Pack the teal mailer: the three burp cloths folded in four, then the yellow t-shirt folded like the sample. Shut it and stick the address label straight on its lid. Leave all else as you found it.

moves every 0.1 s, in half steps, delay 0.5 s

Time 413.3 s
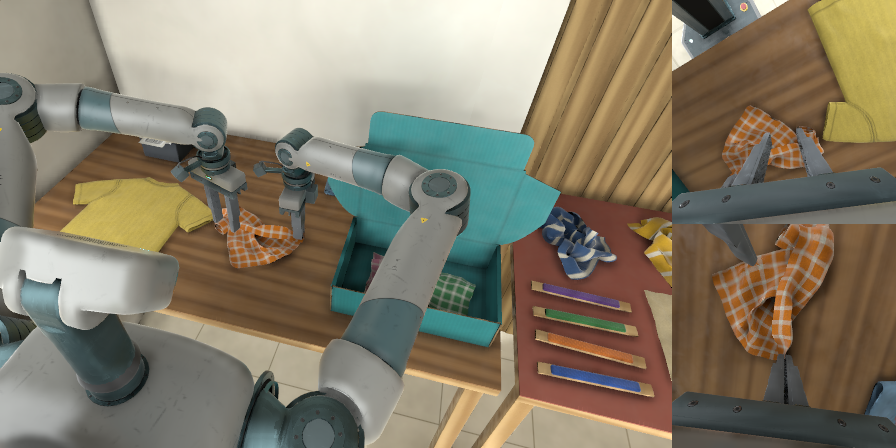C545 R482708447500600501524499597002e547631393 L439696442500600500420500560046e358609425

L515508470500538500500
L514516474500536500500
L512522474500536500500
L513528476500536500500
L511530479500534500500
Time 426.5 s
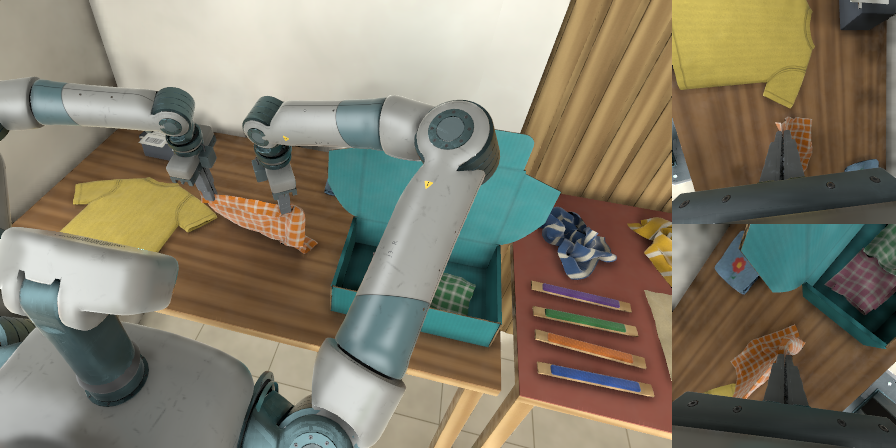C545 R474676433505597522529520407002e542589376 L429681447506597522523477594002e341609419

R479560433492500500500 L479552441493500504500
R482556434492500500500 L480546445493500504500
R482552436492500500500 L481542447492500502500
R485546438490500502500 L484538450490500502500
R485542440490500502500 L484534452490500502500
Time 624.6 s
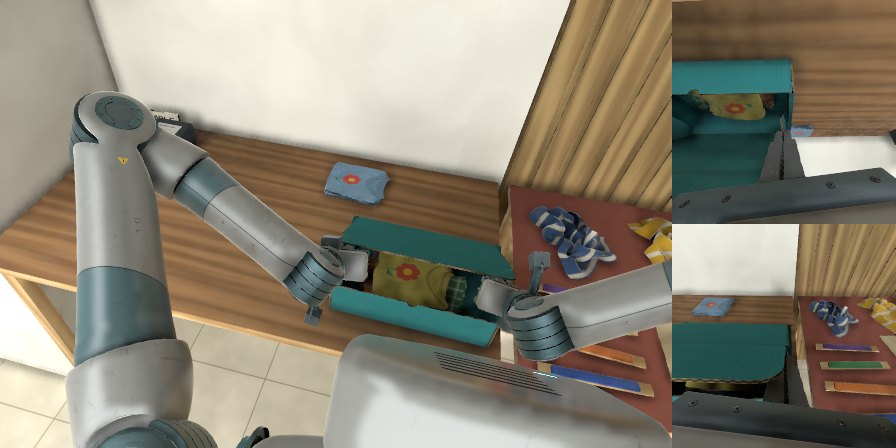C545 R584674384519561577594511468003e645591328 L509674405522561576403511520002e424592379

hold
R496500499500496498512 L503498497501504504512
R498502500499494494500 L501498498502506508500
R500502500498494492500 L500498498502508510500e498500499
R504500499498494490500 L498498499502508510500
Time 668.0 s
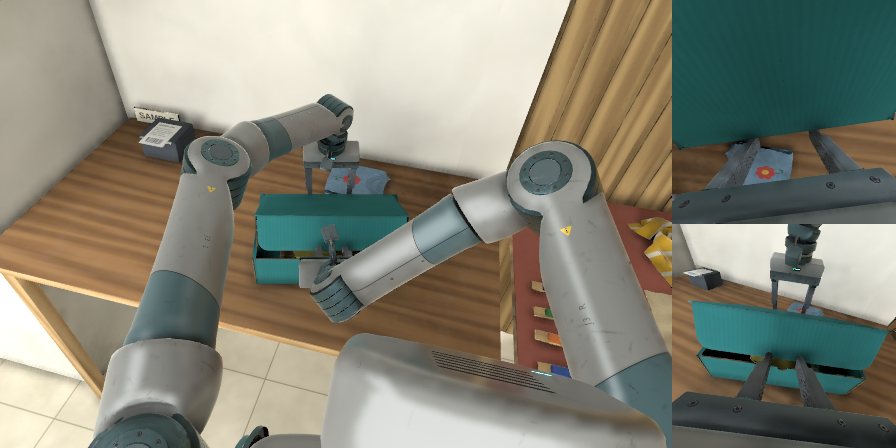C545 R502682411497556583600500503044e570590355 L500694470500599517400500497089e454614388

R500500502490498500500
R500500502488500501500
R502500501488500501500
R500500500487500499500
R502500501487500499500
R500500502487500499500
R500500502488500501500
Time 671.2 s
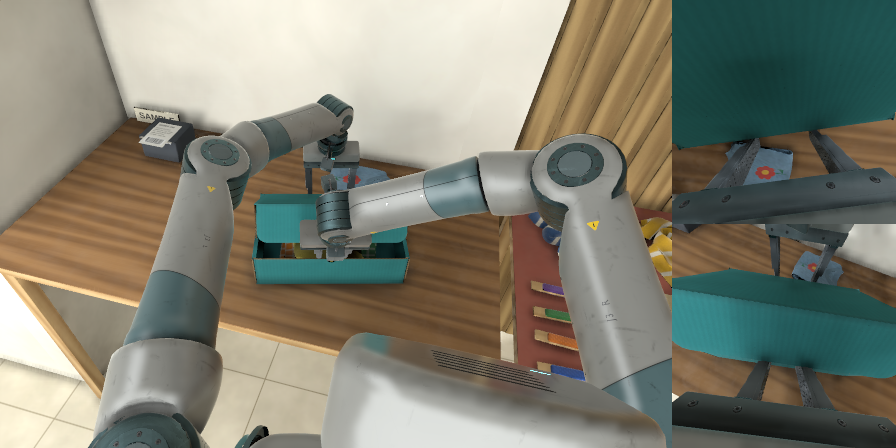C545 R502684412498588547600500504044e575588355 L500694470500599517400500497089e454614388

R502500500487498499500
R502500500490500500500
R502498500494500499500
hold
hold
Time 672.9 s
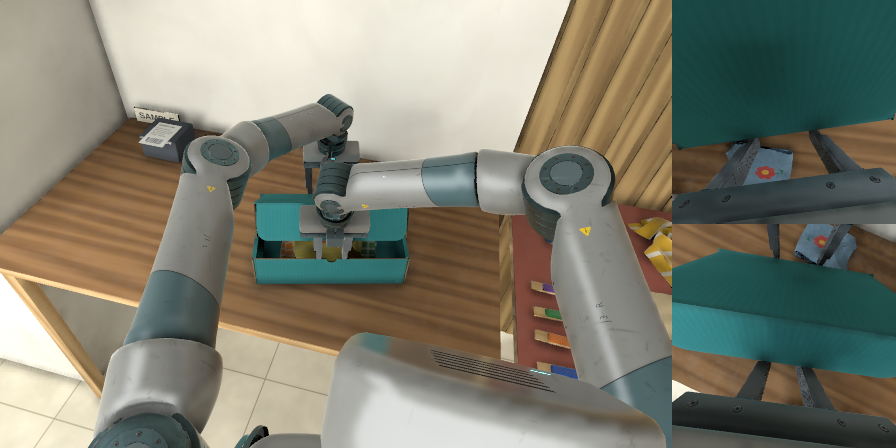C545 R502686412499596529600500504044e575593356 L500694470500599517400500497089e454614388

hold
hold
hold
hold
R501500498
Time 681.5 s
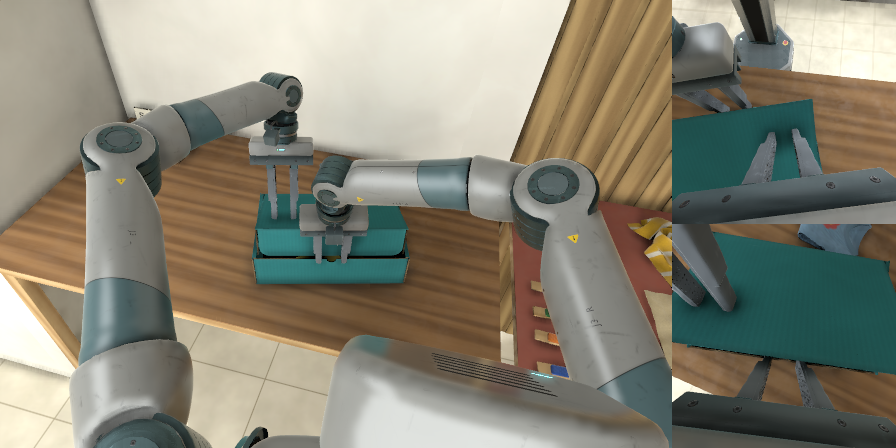C545 R502689412499598520600500504044e573598358 L475675429501596471400500497030e423604381

hold
hold
L501500498
hold
hold
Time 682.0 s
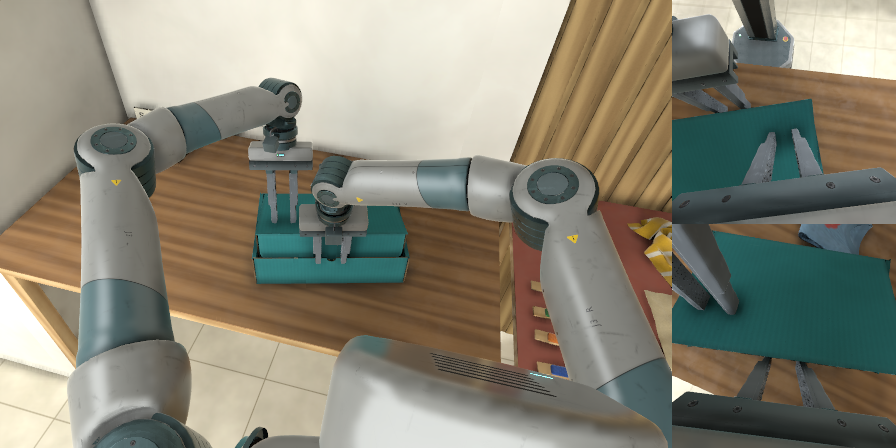C545 R502689412499598520600500504044e573598358 L475678428501596473400500497030e420605380

R502506501
R501498498
R502496493
R504494491
R503486489
R506478484
R514468482
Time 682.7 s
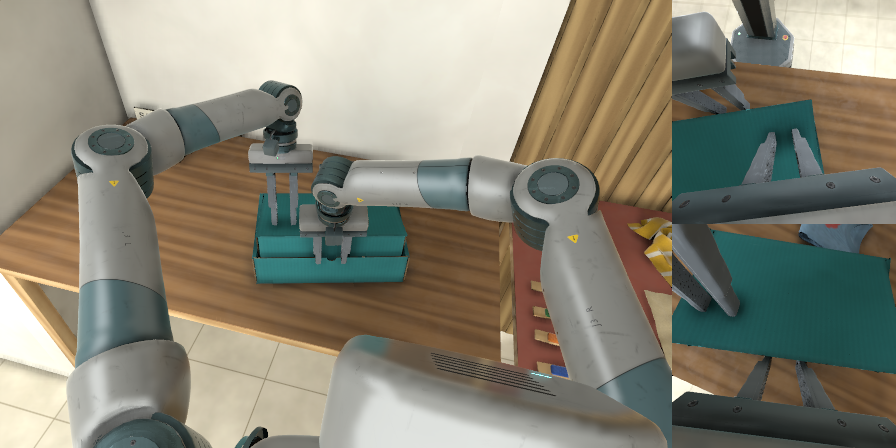C545 R502690412499598520600500504044e573599358 L475678428501596474400500497030e420605380

R524462480
R535454481498500500500
R543450481
R551452488494500499500
R557456497494502499497
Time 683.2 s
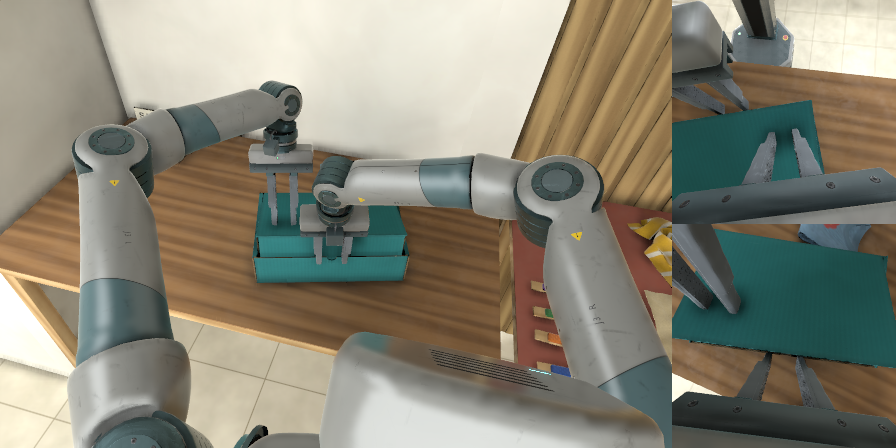C545 R502688410499598521600500504044e575596357 L475678428501596474400500497030e420605380

R561462506494500499500
R568464517494500499500
R574466527494500499500
R571470530
R550480521
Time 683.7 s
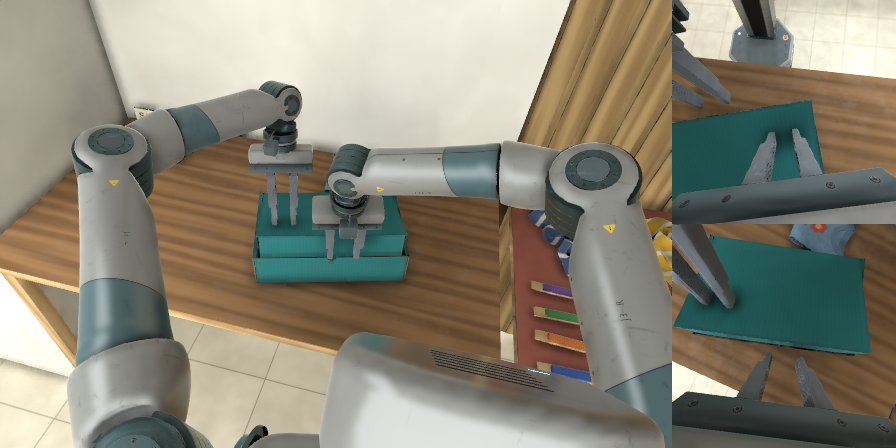C545 R510678407499598519600500504042e584589355 L475678428501596474400500497030e420605380

R525490508498500500500
hold
hold
hold
R501498498
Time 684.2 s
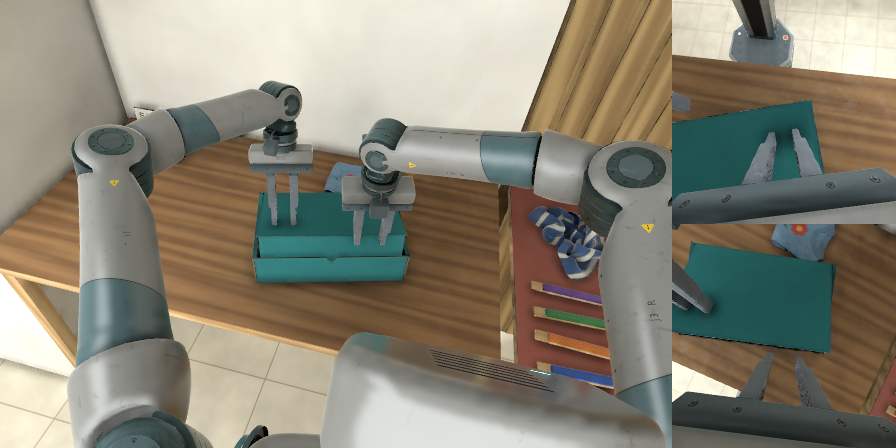C545 R524671412499599515600500504041e594588353 L475678428501596474400500497030e420605380

L501500496502500501500
L501502496504500501500
L503506495506500501500
L501508494
L501510494506500501500
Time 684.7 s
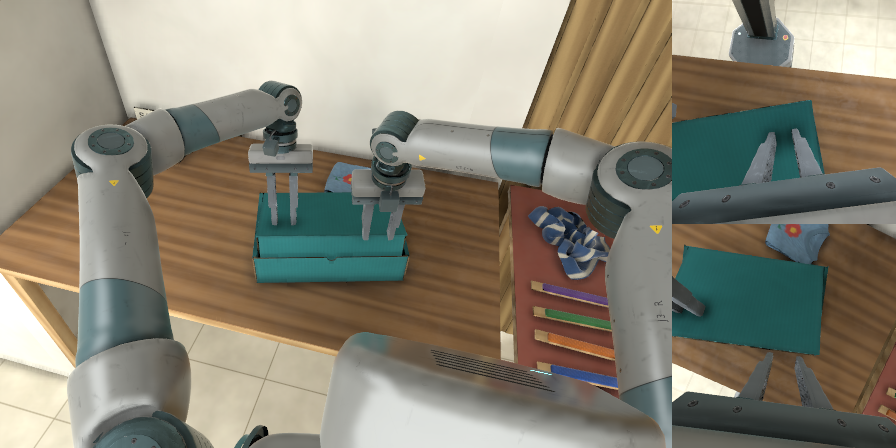C545 R526671413499599514600500504041e594588353 L475678428501596474400501497030e420605380

L501510494
L501510496506500501500
L501508496506500501500
L501508496506500501500
L501508496506500501500
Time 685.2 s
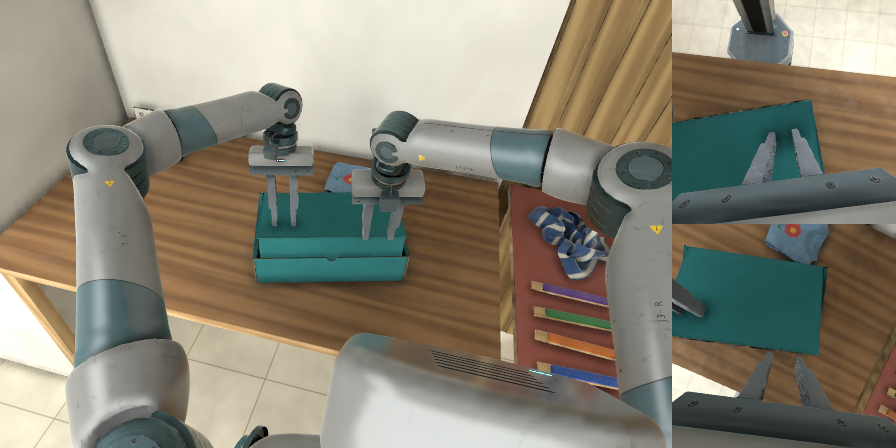C545 R526671413499599514600500504041e594588353 L475679428501597477400500497030e418605379

L501508496506500501500
L501508496506500501500
L501508496506500501500
L501510496506500501500
L501510496506500501500
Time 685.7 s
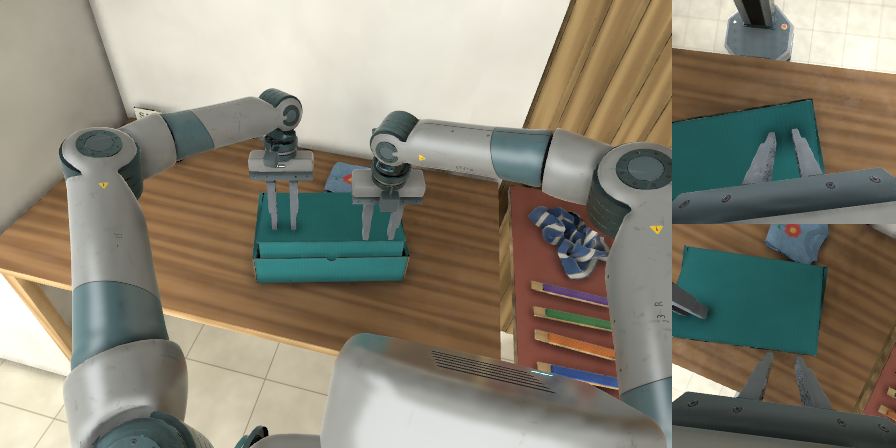C545 R526671413499599514600500504041e594588353 L475681427501598481400500497030e416605378

L501508496
L501508496504500501500
L501508498506500501500
L501510498506500501500
L501510498506500501500
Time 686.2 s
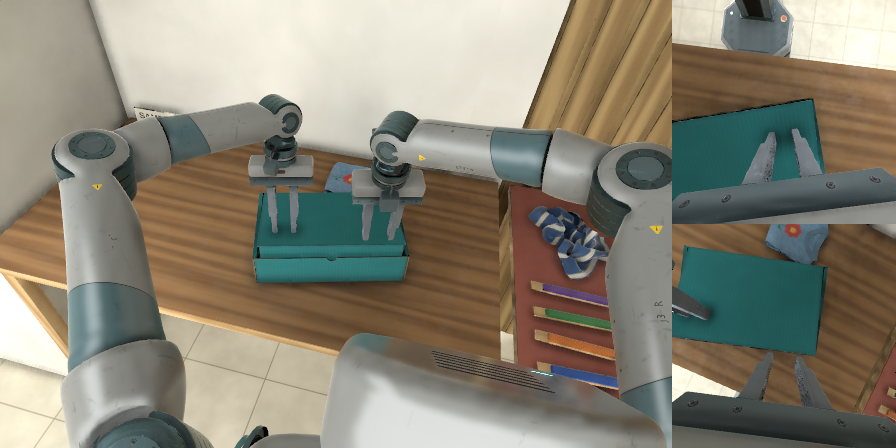C545 R526671413499599514600500504041e594588353 L475683427501599486400500497030e414605377

L501508496506500501500
L501510496
L501508498506500501500
L501508498
L501508498506500501500
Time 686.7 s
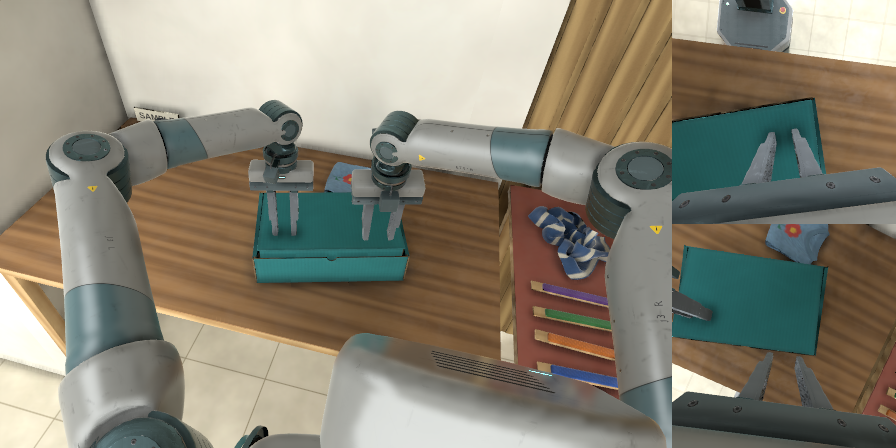C545 R526671412499599514600500504041e594588353 L475685427500600490400500497030e412606377

L501508498
L501510498506500501500
L501508498
L501506498504500499500
hold
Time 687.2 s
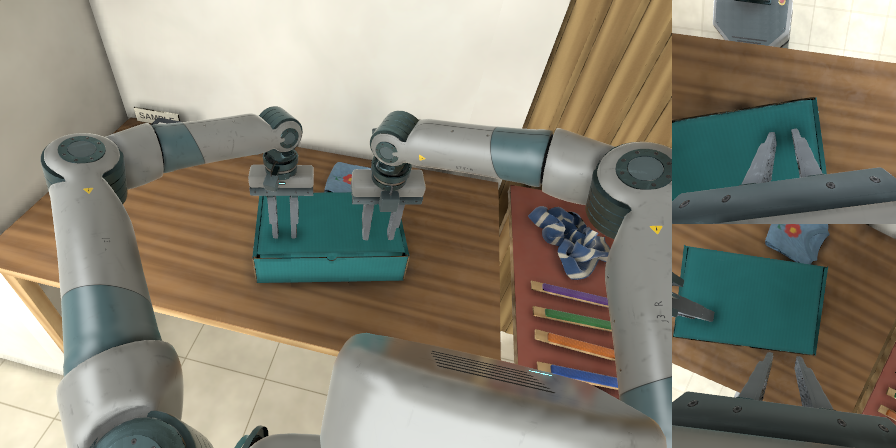C545 R526671413499599514600500504041e594588353 L475687427500600494400500497030e411606376

L501502498502500500500
hold
hold
hold
hold
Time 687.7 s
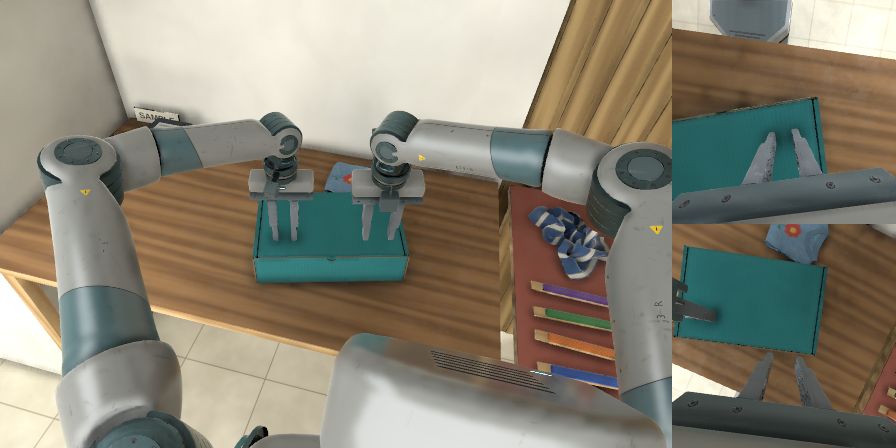C545 R526671413499599514600500504041e594588353 L475689427500600498400500497030e409607376

hold
hold
L501502498
hold
L501504498
hold
L501504498
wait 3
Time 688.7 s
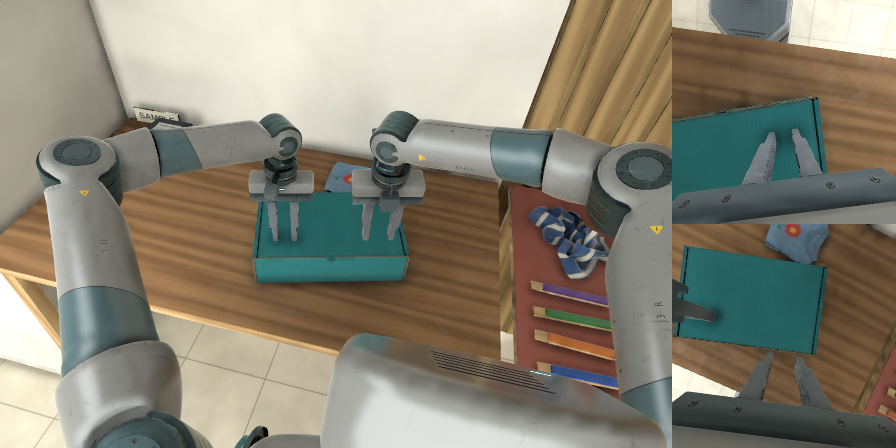C545 R526671413499599514600500504041e594589353 L475689427500600498400500497030e409607375

hold
hold
hold
hold
L501502498
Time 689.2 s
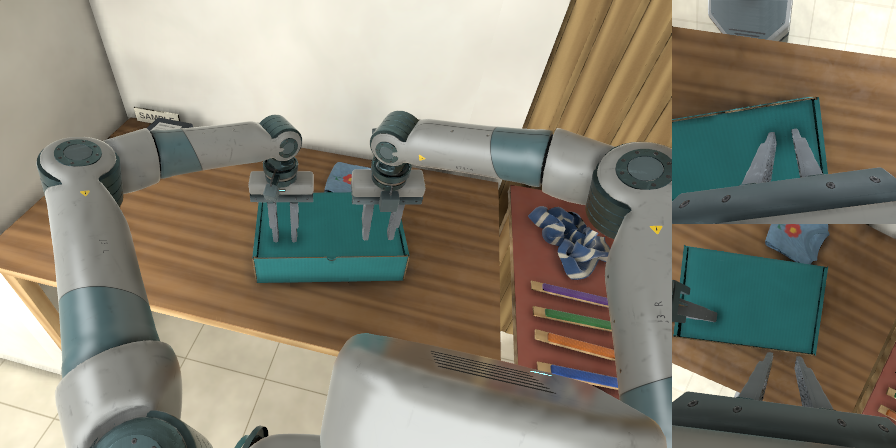C545 R526671413499599514600500504041e594589353 L475690427500600499400500497030e409607376

hold
L501504496
hold
L501504496
L501506496
hold
L501498498500500500500
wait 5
R510498500 L500484498498500500500
R518498500502498500500 L498470499498500500503
R527496502 L498458499
R531496501 L496456499502502501500
R537494501502498501500 L490456502508510506500
R540496503502496501500 L483458508515520513500
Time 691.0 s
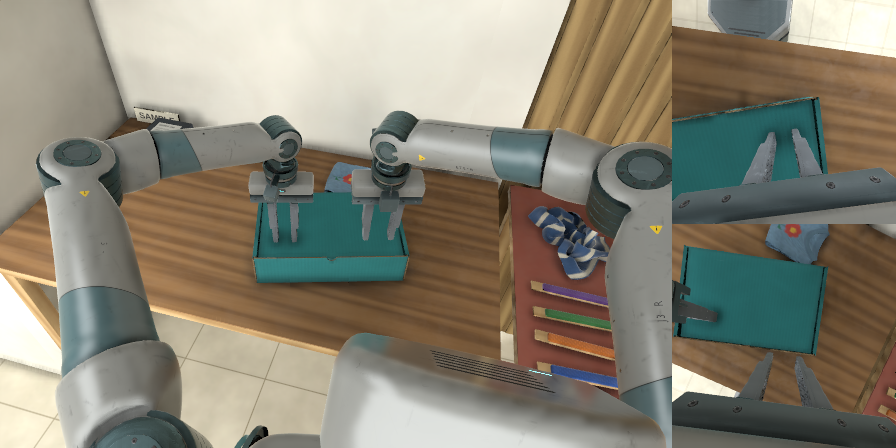C545 R526671413499599514600500504041e594588353 L475690427500600498400500497030e409607375

R546496503 L476458518520528516500
R551496506504496501500 L467458526523530517500
R555496505504496501500 L457460535521530520500
R557496507504496499500 L453462542521530520503e491476490
R557494507502496500500 L448466548521532520500
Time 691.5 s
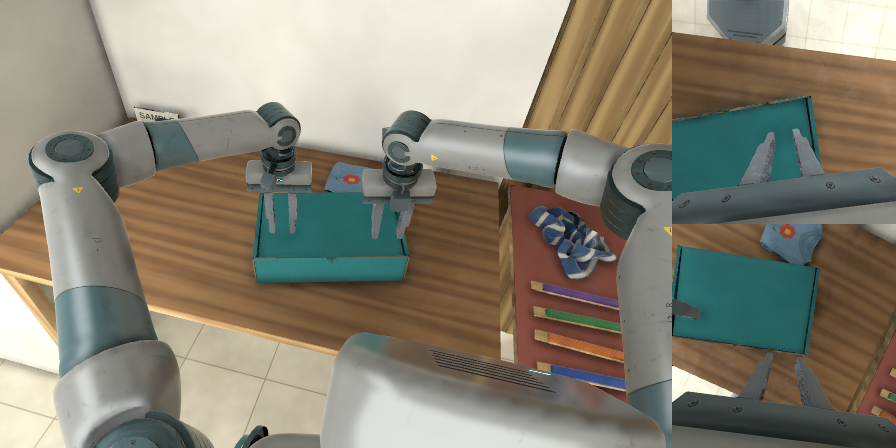C545 R532671413499599515600500505041e600588352 L473682428497600501400497501033e408603374

R559494506502496500500 L446468550523532519500
R559496504502496501500 L446476550523532519500
R557496505504496501500 L450482549523532519500
R555496505 L452488549526532521500
R553496506504496499500 L452494547526534521500
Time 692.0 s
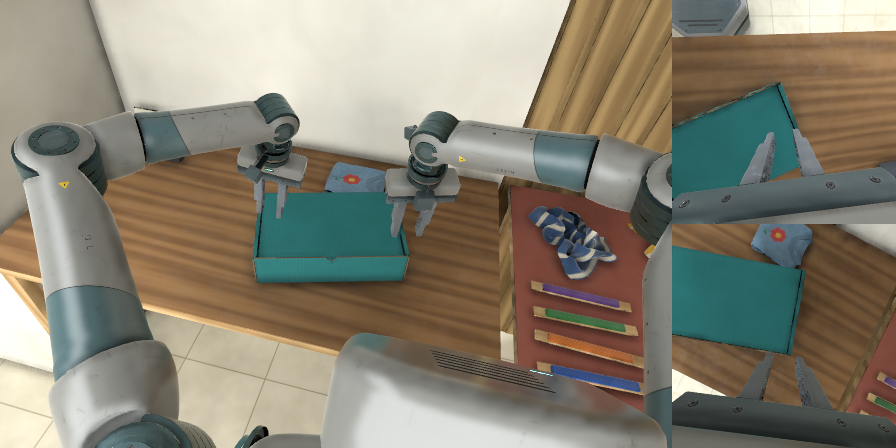C545 R544670416498598518600500509041e609588349 L463673437486597521405481524036e406598372

R553496506 L450498547526536523500
R555496505502496500500 L448500548526536523503e466512479
R555494505502496501500 L448500550528538522500e463512476
R555496505504496501500 L447502552528536522500
R555496505 L449502552527536520500
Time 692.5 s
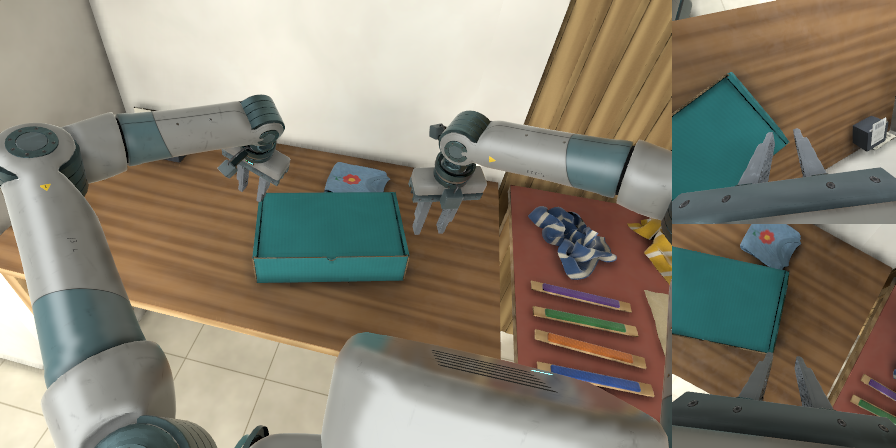C545 R555669417497598520599501511041e618589346 L453671446480590539415464539036e400598368

R550496504504496499500 L449504552526536521500
R548496505502496500500 L451504551526538523500
R546496503502496500500 L455504552528538522500
R544496504502496501500 L461502551528538522500
R540496503 L464504548527536520503
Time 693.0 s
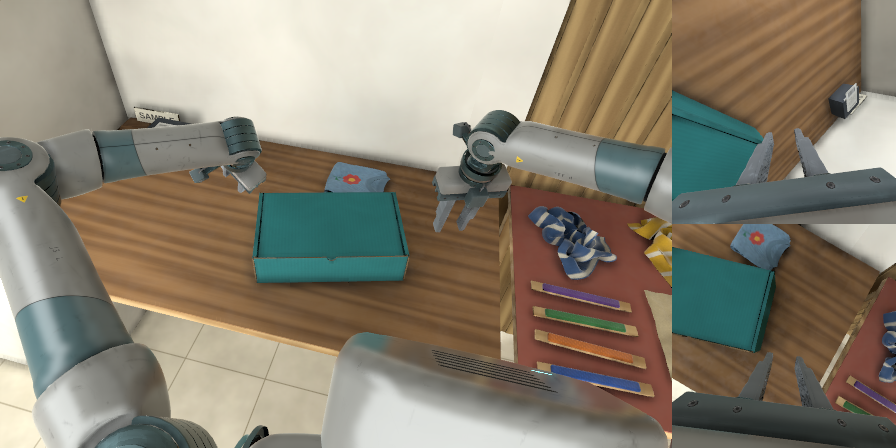C545 R566669419496598522599501514041e626590342 L442671458480577560435444551039e392601363

R536496504502498501500 L470504546526534521500
R532496503502498500500e511502493 L473506543523532519500
R529498501e509500494 L476508545523530517500
R527496502502498500500 L477510543523530517500
R525498502 L479512542523530517500
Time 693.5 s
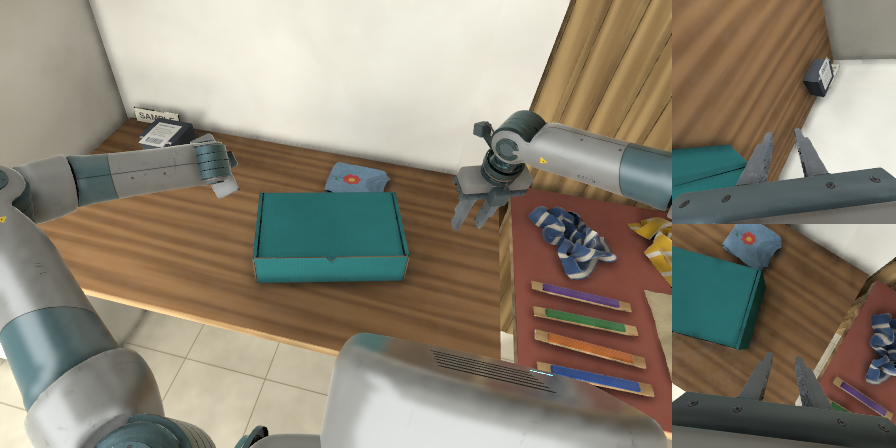C545 R575668420496597523599501517041e632592338 L432673469488561578459425553042e383608357

R525496502502498500500 L481514542523530517500
R523498501 L484516543521530518500
R520498499502498500500 L488518542521530518503
R518498500 L491518539521528518500
R516498498 L494518536520528516500
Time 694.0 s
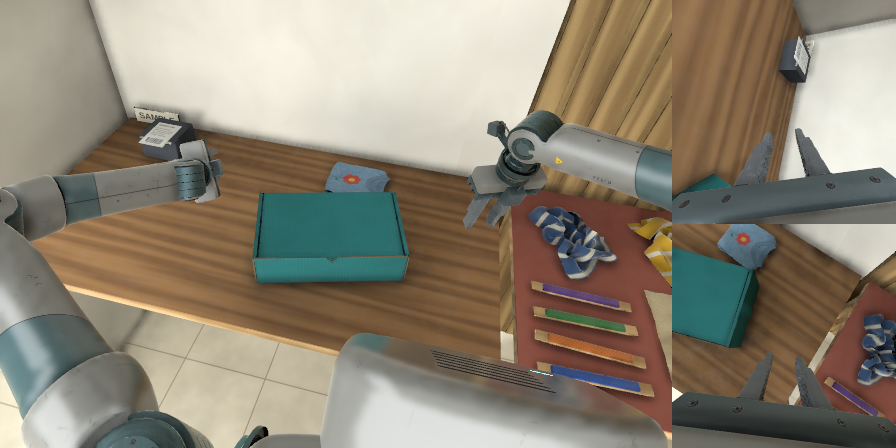C545 R581668421495597524598500518041e635592336 L427675479500547588482413546042e380614354

L495514524515520511500
hold
R501498498
hold
hold
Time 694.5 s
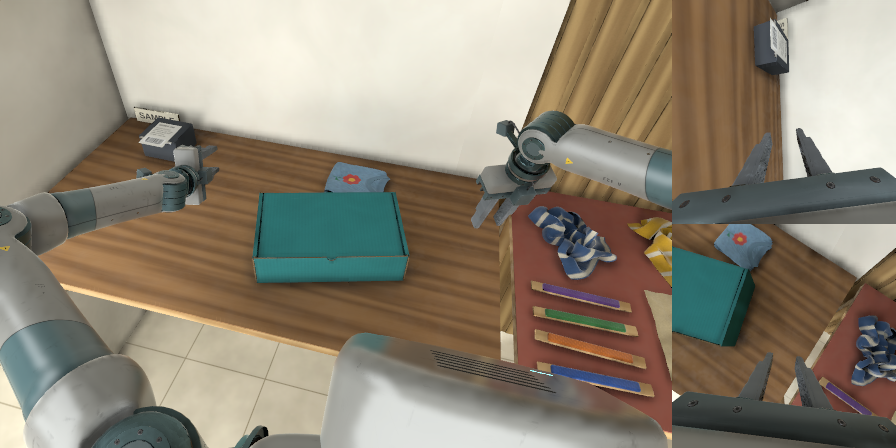C545 R585668422495597525598500519041e637592335 L424680488514534593502406534045e380624354

R501498498
B500503500
B499512500
B497525500
B495538500
B494549501
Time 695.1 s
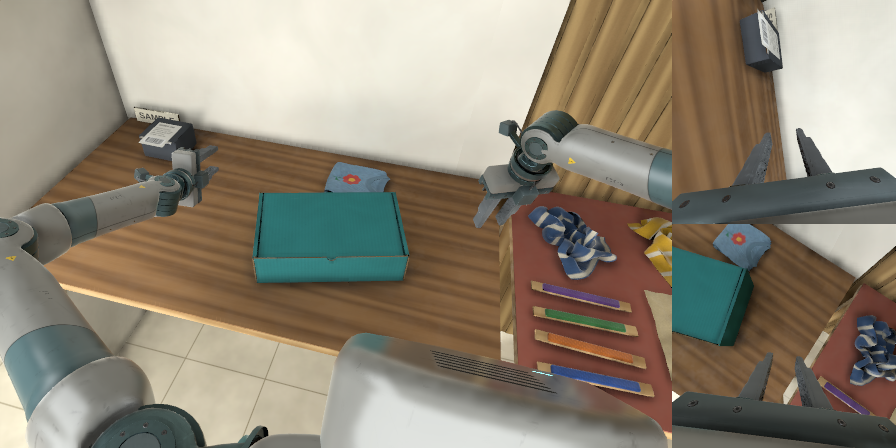C545 R586668422495597525598500519041e638592335 L424681490518531593506405531045e380627354

B494558501
B494563501
B493564500
B493562501
B493558501
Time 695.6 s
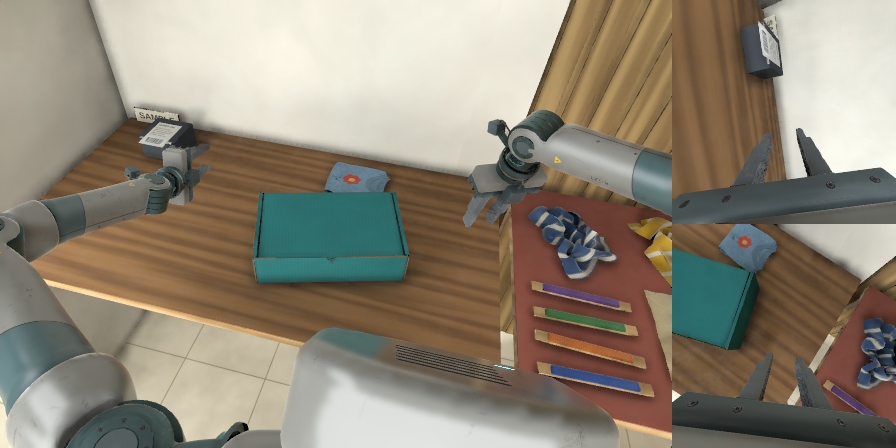C545 R575668423495597525598500519041e623592337 L413680491518532593506405531045e365627356

B494551501
B496541500
B497529500
B498515500
hold
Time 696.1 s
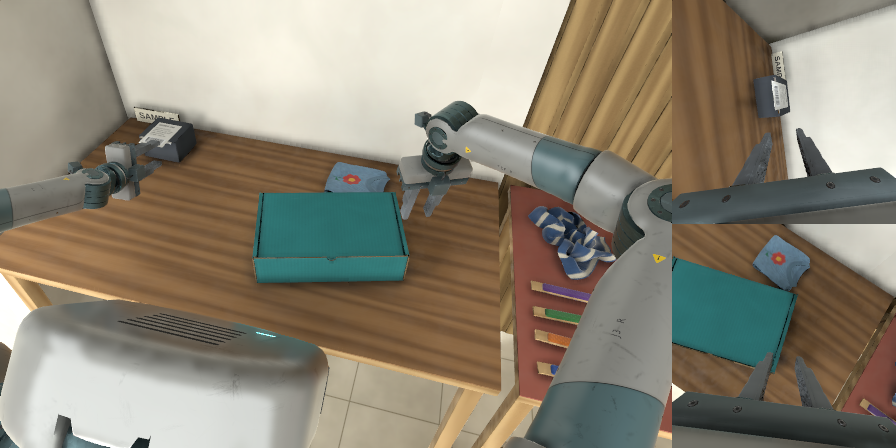C545 R541668428495597525598500519041e590592341 L378681495518531593505405531045e332627360

hold
hold
hold
hold
hold
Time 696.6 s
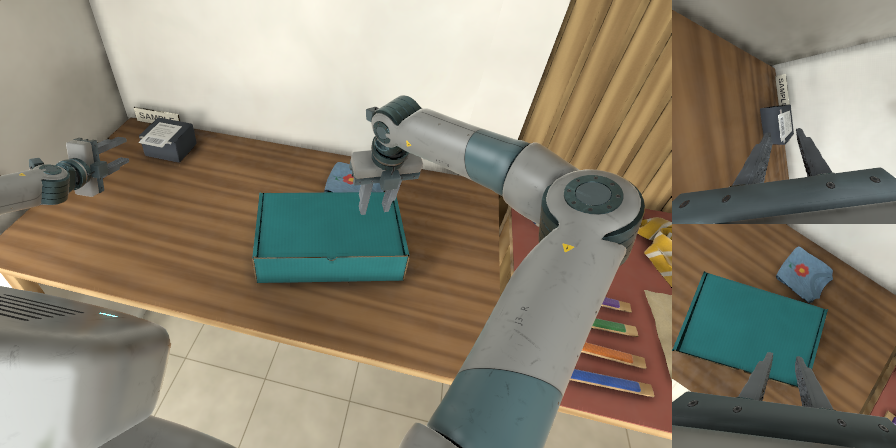C545 R524668430496597525598499519041e577592343 L362681497518532593505405531045e319627361

hold
hold
hold
hold
hold
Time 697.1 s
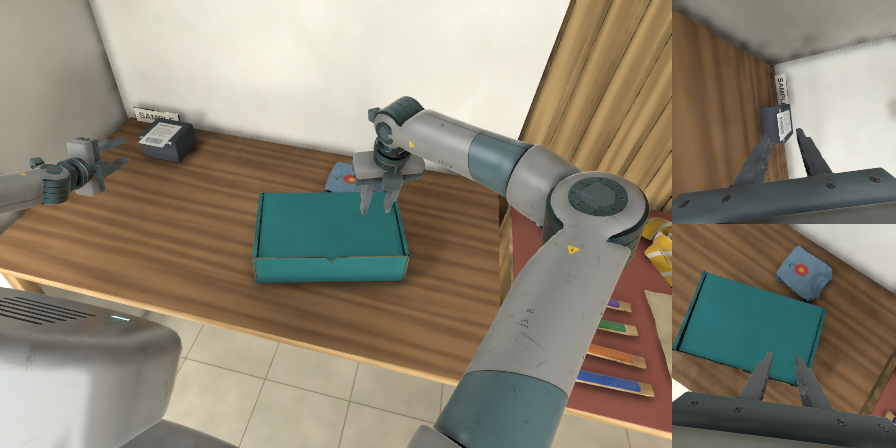C545 R525668430495597525598500520041e577592343 L362681497517532593505405531045e319627361

L509510512506502499497
L516522525510504498500
L521534536514504497500
L519534537514504499496
L519530535516504498500
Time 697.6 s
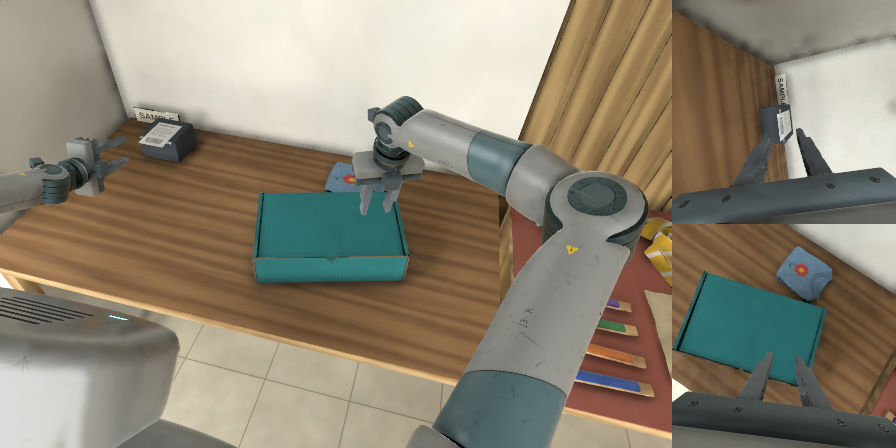C545 R525668430495597525598500519041e577592343 L362681497517531593506405531045e319627361

L516522531516504496500
L513518530512502497500
L509514529508502498500
L511510528506500499500
L510508526506500499497
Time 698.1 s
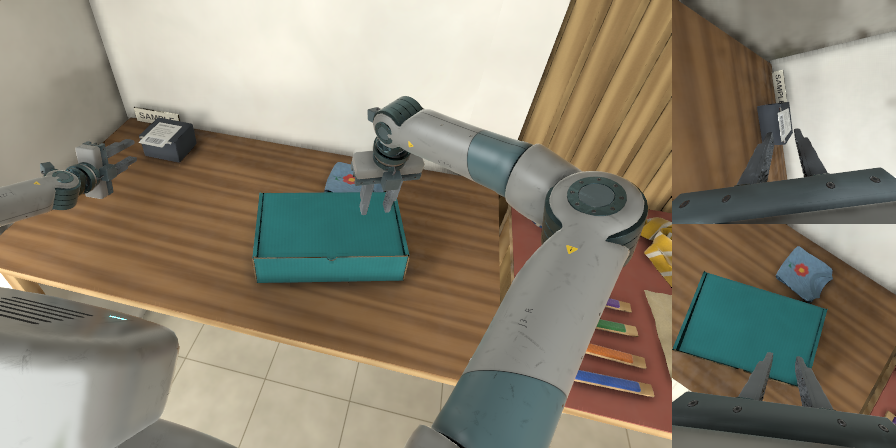C545 R525668430495597525598500519041e577592343 L366686503521525595505403524038e325642364

L512504524506500499500
L509504522506502499500
L507502521
L504504518504500499500
L502502510
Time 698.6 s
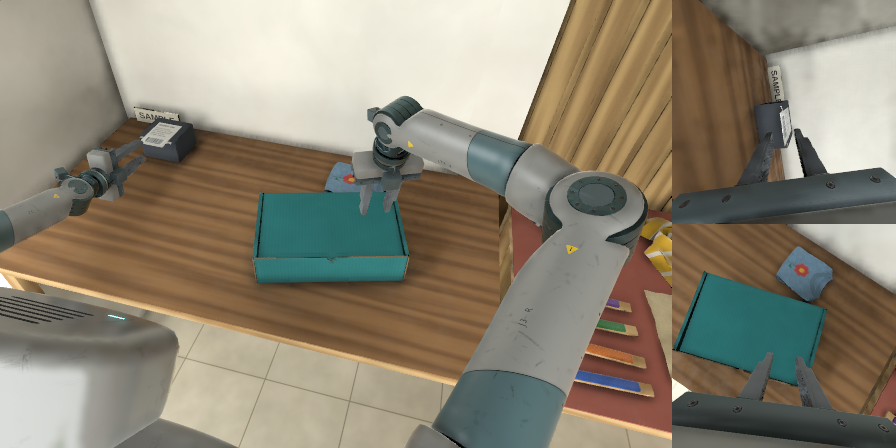C545 R525668430495597525598500519041e577592343 L368691510523518596504402517036e333657366

hold
hold
hold
L503494497
hold
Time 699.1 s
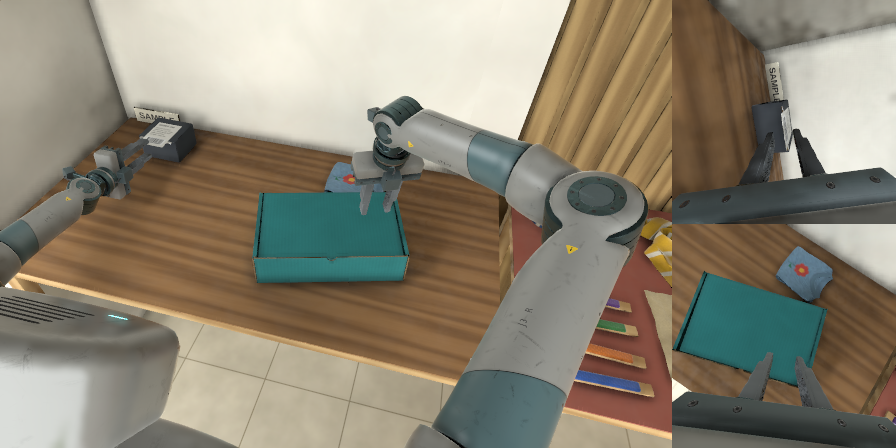C545 R525668430495597525598500519041e577592343 L369692516524514596503401514035e342667367

L504494499500500500496
L505494503
L506494507
L507494511502500501500
L505496511
L507498511
